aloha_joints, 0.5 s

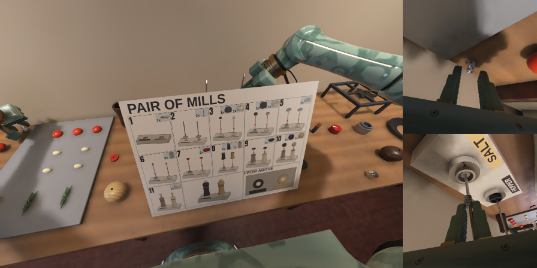R joints 98 56 -87 91 132 -73 -19, 576 -222 123, 21 57 -80, -94 35 0, 11. L joints 98 61 -106 59 86 -53 60, 639 614 32, 50 34 -80, -57 82 0, 26. Torso joints 282. Base. Head -9 51. Camera 165 -12 432, 62 -10 -77, -16 -99 0
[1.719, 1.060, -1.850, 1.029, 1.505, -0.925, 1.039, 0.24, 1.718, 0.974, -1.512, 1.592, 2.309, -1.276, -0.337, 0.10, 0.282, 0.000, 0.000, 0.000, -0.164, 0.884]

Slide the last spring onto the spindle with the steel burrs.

[1.691, 1.023, -1.841, 0.952, 1.531, -0.894, 0.984, 0.24, 1.623, 0.970, -1.518, 1.582, 2.244, -1.184, -0.409, 0.00, 0.282, 0.000, 0.000, 0.000, -0.163, 0.884]
